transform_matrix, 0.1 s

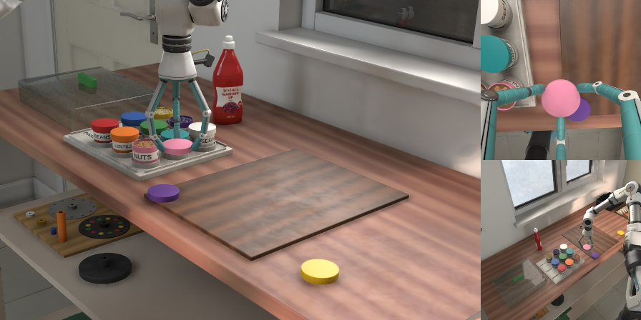R 278 -541 1031, -1 0 -100, -98 -22 1, 61, tips 0 -36 199, 32 18 199, -33 19 199. Base. Camera -1226 -797 1603, 93 7 -37, 9 -100 2
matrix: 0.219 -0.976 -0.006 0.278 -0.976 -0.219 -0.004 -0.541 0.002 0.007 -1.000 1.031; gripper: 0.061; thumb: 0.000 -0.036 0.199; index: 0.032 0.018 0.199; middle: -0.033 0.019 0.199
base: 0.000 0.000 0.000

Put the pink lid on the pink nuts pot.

matrix: 0.142 -0.990 0.002 0.321 -0.990 -0.142 -0.001 -0.488 0.002 -0.002 -1.000 1.031; gripper: 0.046; thumb: 0.000 -0.028 0.198; index: 0.021 0.012 0.197; middle: -0.022 0.013 0.197
